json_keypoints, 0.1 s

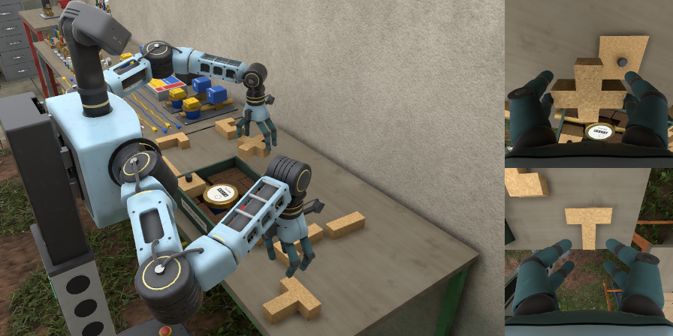R 283 -433 960, 0 0 -100, 0 -100 0, 46, tips 19 -31 131, 19 31 131, -19 31 131, -19 -31 131. L 555 98 938, 0 1 -100, 31 -95 0, 98, tips 19 57 131, 19 -57 131, -19 -62 130, -19 62 130. Base. Camera -166 -1022 1660, 45 72 -53, 84 -55 -3
{"right": {"points": [283.2, -432.8, 1079.5, 283.0, -399.6, 959.6, 282.9, -465.5, 959.5], "thumb": [18.8, -31.1, 130.6], "index": [18.6, 31.0, 131.1], "middle": [-18.6, 31.1, 130.8], "ring": [-18.6, -30.9, 130.7]}, "left": {"points": [554.4, 97.7, 1057.7, 573.2, 42.1, 937.4, 536.8, 154.8, 937.9], "thumb": [18.6, 57.5, 131.1], "index": [18.6, -57.2, 131.1], "middle": [-18.6, -62.2, 129.8], "ring": [-18.6, 61.8, 129.9]}, "base": [0.0, 0.0, 0.000]}

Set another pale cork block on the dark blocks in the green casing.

{"right": {"points": [283.4, -432.7, 1079.5, 283.2, -399.4, 959.5, 283.2, -465.7, 959.4], "thumb": [18.8, -31.3, 130.6], "index": [18.6, 31.3, 130.7], "middle": [-18.6, 31.4, 130.8], "ring": [-18.6, -31.2, 130.8]}, "left": {"points": [512.2, 25.7, 1061.1, 522.9, -33.0, 941.2, 500.5, 83.8, 941.0], "thumb": [18.6, 57.7, 131.0], "index": [18.6, -57.5, 131.0], "middle": [-18.6, -36.2, 133.8], "ring": [-18.6, 36.8, 133.9]}}
